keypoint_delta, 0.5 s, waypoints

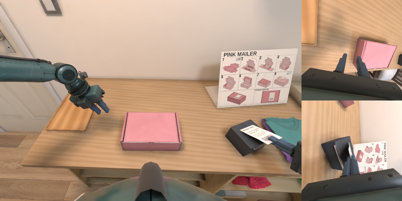R 450 473 268, -34 41 85, -16 -91 38, 0. L -202 447 392, 32 94 10, 95 -32 -6, 30. Base. Head 0 45. Camera 598, 0 70 71, 100 0 0

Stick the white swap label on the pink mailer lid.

R501431501504521489502514495 L500500500 B500500500
